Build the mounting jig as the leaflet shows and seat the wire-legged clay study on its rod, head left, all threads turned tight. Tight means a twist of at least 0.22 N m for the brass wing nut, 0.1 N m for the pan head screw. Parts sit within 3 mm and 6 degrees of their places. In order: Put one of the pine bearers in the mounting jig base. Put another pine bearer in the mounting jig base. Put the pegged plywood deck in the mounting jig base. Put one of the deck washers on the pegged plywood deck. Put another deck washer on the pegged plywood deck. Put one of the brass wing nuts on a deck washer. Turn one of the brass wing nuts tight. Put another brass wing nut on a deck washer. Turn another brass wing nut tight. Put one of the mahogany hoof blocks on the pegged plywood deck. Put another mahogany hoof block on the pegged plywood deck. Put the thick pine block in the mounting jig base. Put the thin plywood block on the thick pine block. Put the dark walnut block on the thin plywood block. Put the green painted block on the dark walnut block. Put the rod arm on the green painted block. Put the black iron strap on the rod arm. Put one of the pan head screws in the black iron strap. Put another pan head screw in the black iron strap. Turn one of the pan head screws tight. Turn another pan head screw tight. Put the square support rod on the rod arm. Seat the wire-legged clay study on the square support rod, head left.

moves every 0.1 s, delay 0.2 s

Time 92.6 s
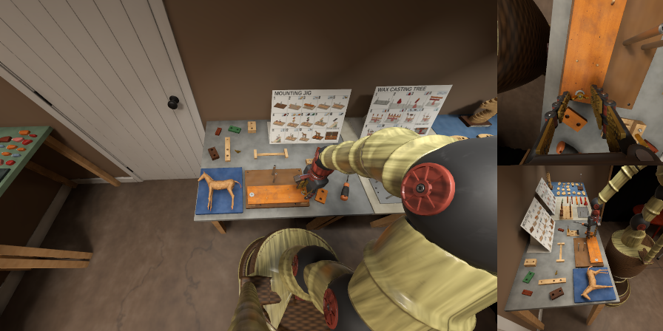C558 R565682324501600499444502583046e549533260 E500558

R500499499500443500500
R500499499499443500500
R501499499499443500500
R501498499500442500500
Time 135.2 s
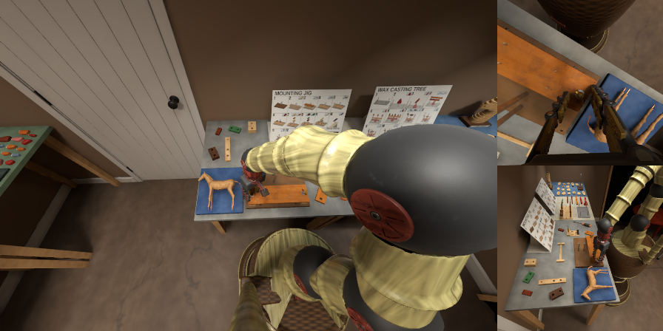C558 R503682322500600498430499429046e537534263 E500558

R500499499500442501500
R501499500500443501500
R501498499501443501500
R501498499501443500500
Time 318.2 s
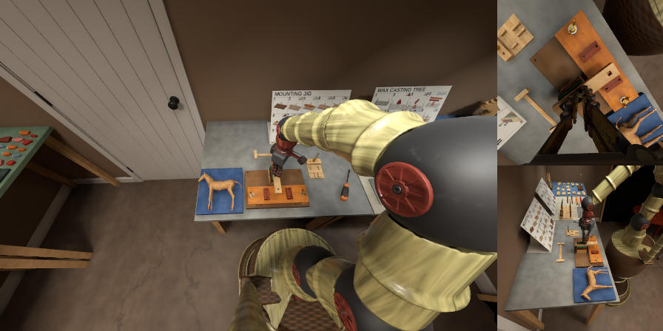C558 R532668343500600499422500438007e544532263 E500558

R501498499500557500500
R501499499500557499500
R501499499500557499500
R501499499500557500500
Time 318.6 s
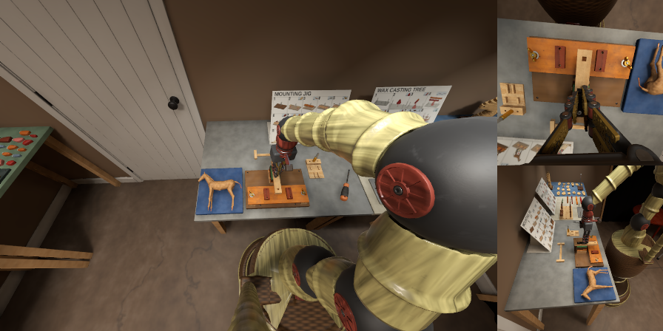C558 R532668343500600499400500505007e544532264 E500558

R501499499501557500500
R501499499501557500500
R501499499500557500500
R501499499500557500500
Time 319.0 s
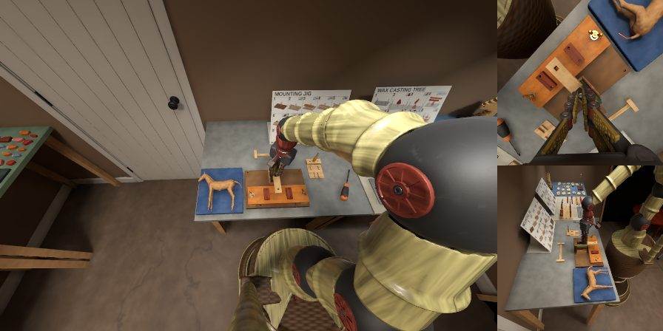C558 R532668342501600499443501582007e544532263 E500558

R501499499500557499500
R501499499501557499500
R501499499501557500500
R501499499500557500500
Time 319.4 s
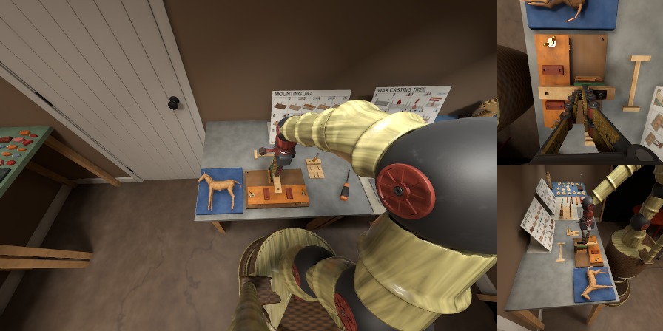C558 R532668342501600498512502599007e544532263 E500558

R501499499500557500500
R501499499500554499500
R501499499500535500500
R501498499500513500500
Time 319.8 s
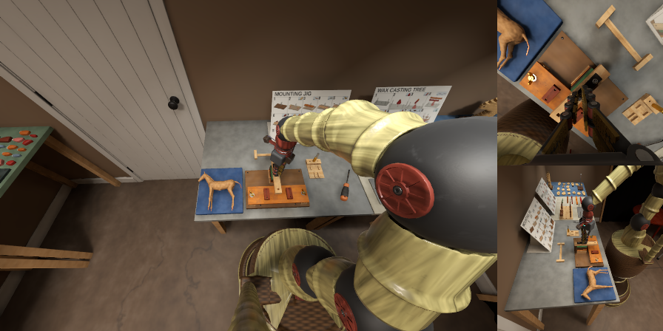C558 R532668342500600499580501560007e544532263 E500558

hold
hold
R501499498500499500509
R502498498500495500500
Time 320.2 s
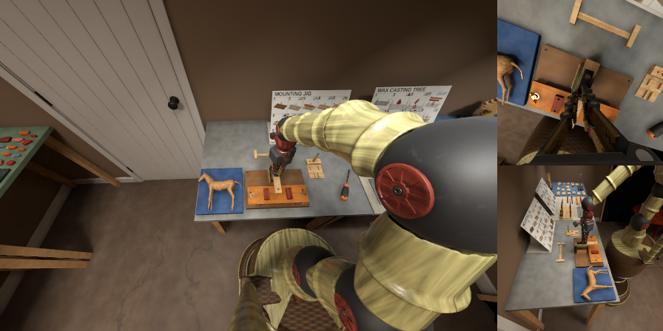C558 R532668342500600499591500542007e544532263 E500558

R502498498500476500500
R502498498500456500500
R502498498500445500500
R501498499500443500500
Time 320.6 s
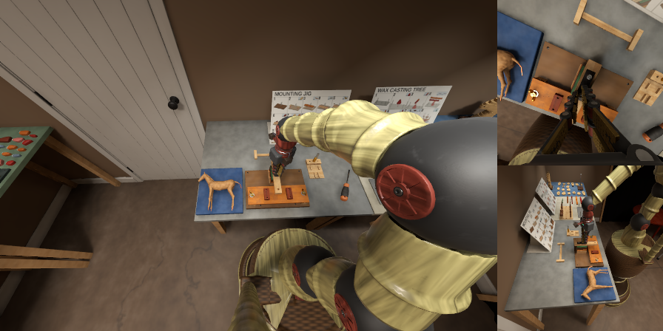C558 R532668342501600499573500568015e544532263 E500558

R501498499500443501500
R501498499500443501500
R502499499500443500500
R502499499500443500500
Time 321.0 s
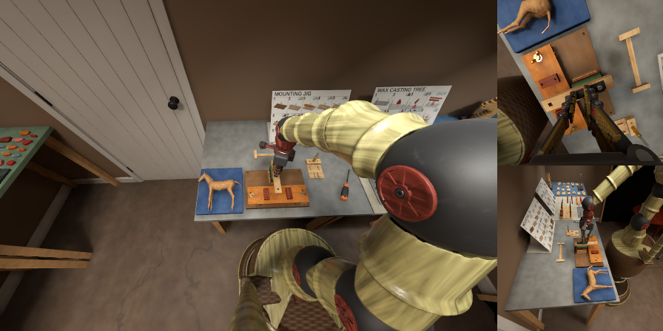C558 R532668342500600499510501599016e544532263 E500558

R502499499500444500500
R502498500500444500500
R502498500500443500500
R501499500499443500500
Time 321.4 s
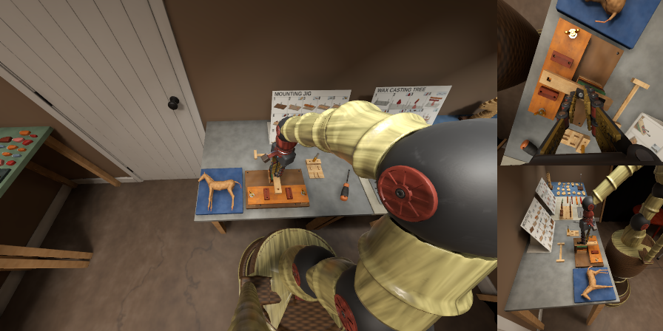C558 R532668342501600499428501569016e544532263 E500558

R501499499499443500500
R501499500500443501500
R501498500500443501500
R501498499500444500500
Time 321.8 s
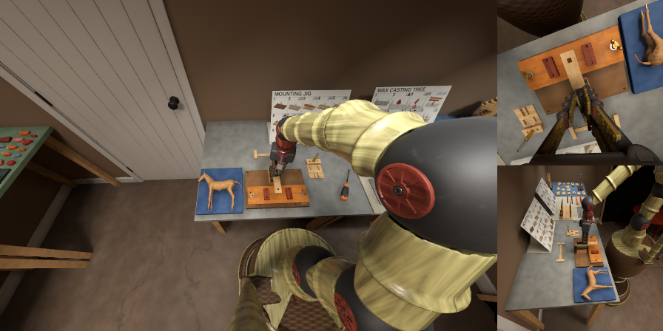C558 R532668342501600498400501504016e544532263 E500558

R500498499500444500500
R500499500500443501500
R501499500500443501500
R501499500500443500500
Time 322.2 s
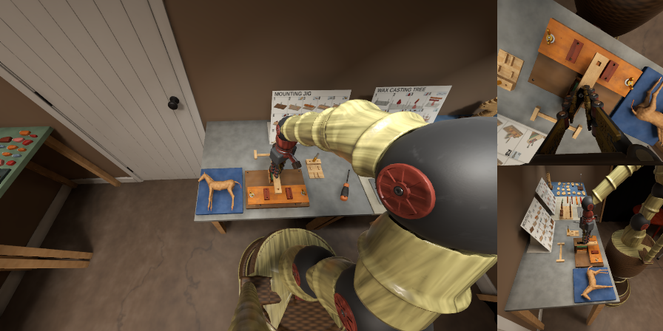C558 R532668343501600499436499423016e544532264 E500558

R500498499500443500500
R500498499500443500500
R500498499500444501500
R500499499500444501500
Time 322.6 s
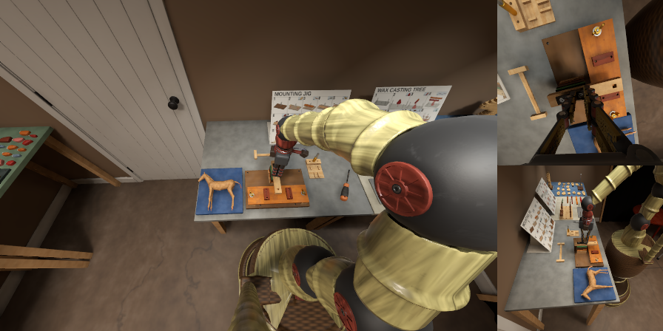C558 R532668343501600498502498400016e544532264 E500558

R501499498500443501500
R501500498501443500500
R501500498501443500500
R500500498500447500484
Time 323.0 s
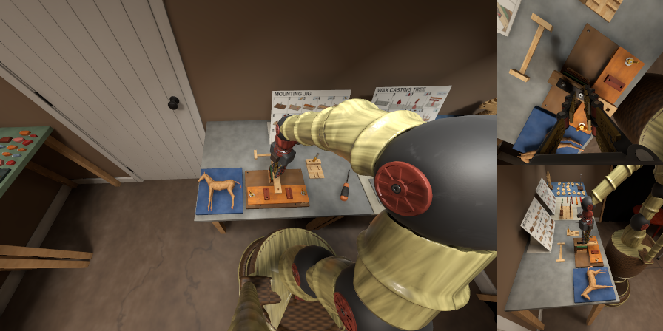C558 R532668343500600498574499433016e544532263 E500558

R500500498499466500500
R501500499500487500500
hold
R502500499500500500500
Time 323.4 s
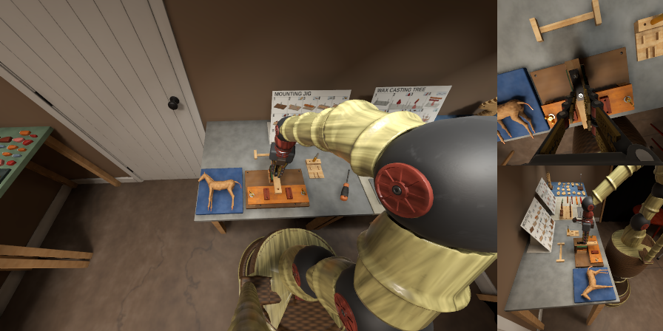C558 R531668343501600499599499487015e544532264 E500558

R501499499
hold
hold
hold
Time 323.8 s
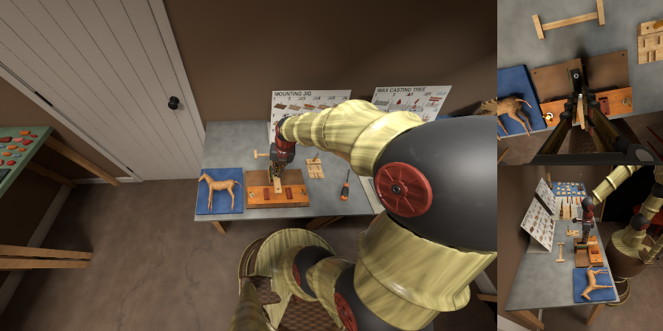C558 R532669343501600499599499488007e544532264 E500558

hold
hold
hold
R501499499500523500500
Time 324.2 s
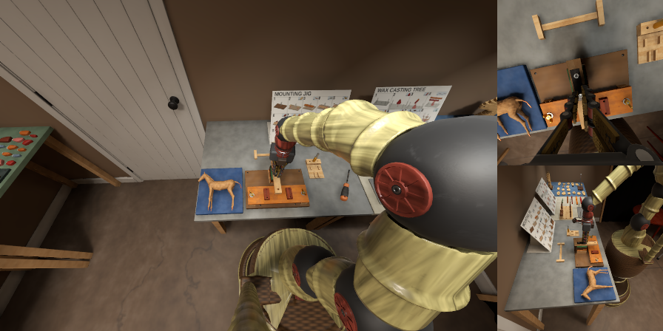C558 R532668343501600499599499487006e544532264 E500558

R502499500500545501500
R502499500500556501500
R502499500500557500500
R502499500500557500500
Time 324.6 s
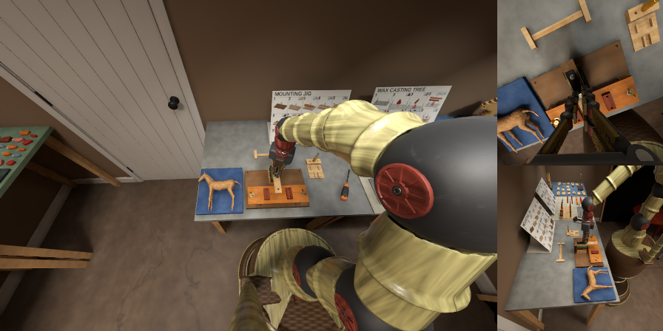C558 R532668343500600499580499440006e544532264 E500558

R502499499500557500500
R502499499500557500500
R502499499500557500500
R502499499500557500500
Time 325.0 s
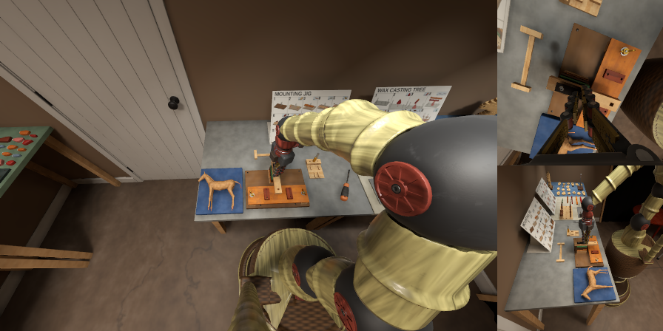C558 R532668343501600499521499402006e544532264 E500558

R502499498500557499500
R502499498500557499500
R502499498501557500500
R502499498501557500500
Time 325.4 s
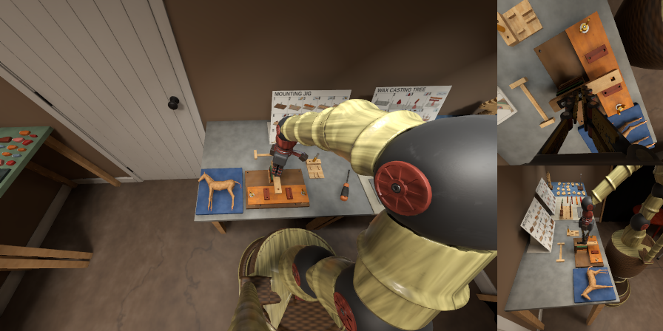C558 R532668343501600498435499424006e544532264 E500558

R502499498500557500500
R502499498500557500500
R501499498500557499500
R501499498500557499500
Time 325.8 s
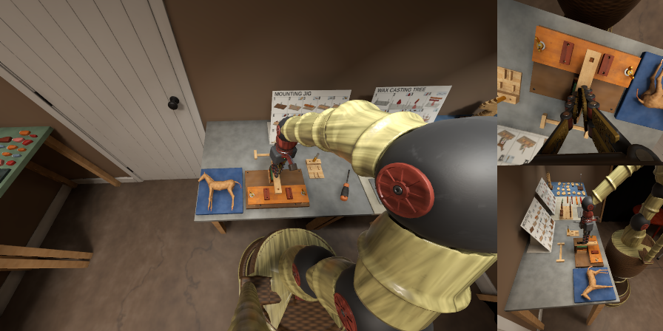C558 R532669343500600499400500495006e544532263 E500558

R501499498500557500500
R501499498500557500500
R501499498500557500500
R500499498500557499500
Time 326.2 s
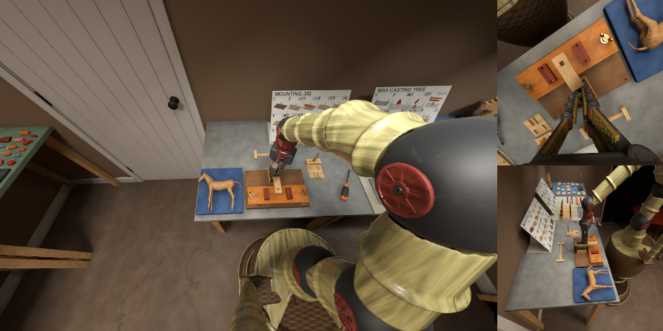C558 R532669342500600499421501562006e544532263 E500558

R500499498500557499500
R500499499500557500500
R501499499500498500500
hold
